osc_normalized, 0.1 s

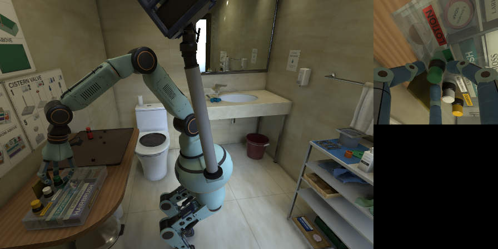R 491 254 77, 25 10 -96, -54 84 -6, 38, tips 0 -27 146, 23 13 146, -24 13 146. Base. Camera 72 838 516, -11 -90 -41, -99 13 -2

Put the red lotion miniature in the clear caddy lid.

[0.000, 0.000, 0.000, 0.000, 0.000, 0.000, 0.43, 0.000, 0.000, 0.000, 0.000, 0.000, 0.000, 0.000, 0.000, 0.000, 0.000, 0.000, 0.000]
